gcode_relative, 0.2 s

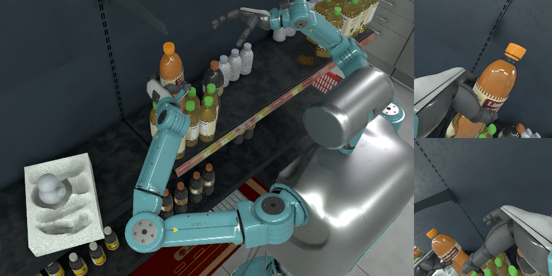R 515 -55 464, 9 94 -34, 100 -9 0, 96, tips 15 -12 123, 21 106 124, 4 106 125. L 534 148 378, 38 -86 -34, -92 -40 0, 57, tips 15 -11 124, 20 -83 125, 4 -84 125. Camera -167 674 1197, 45 -44 -78, -67 -75 4

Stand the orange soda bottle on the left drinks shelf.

T1 G91 G1 X-1.1 Y-7.9 Z2.6
T2 G91 G1 X5.1 Y46.0 Z-1.7 A0.0 B0.1 C1.9 S41.8
